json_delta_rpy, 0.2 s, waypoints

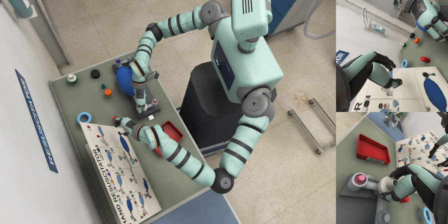R 467 4 86, 0 0 -100, 30 96 0, 44, tips 13 11 105, 20 67 105, 5 68 105. L 584 128 193, 43 -9 -90, -41 87 -28, 35, tips 13 -16 105, 20 -63 105, 5 -63 105. Base. Camera 576 465 1156, -19 -34 -92, -95 30 8

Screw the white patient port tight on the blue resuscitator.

{"right": {"position": {"x": -0.3, "y": -0.7, "z": -0.5}, "rotation": {"roll": 0.2, "pitch": 0.1, "yaw": -27.0}, "grip": 0.37, "thumb": {"thumb_x": 1.6, "thumb_y": 19.7, "thumb_z": -3.2}, "index": {"index_x": -1.1, "index_y": -10.5, "index_z": -1.3}, "middle": {"middle_x": -0.1, "middle_y": -10.4, "middle_z": -2.1}}, "left": {"position": {"x": 0.0, "y": 0.3, "z": -0.2}, "thumb": {"thumb_x": 0.0, "thumb_y": 0.2, "thumb_z": 0.0}, "index": {"index_x": 0.5, "index_y": -0.2, "index_z": 0.1}, "middle": {"middle_x": -0.1, "middle_y": 0.5, "middle_z": 0.1}}, "base": {"forward": 0.0, "left": -0.1, "turn_left": 0.0}}
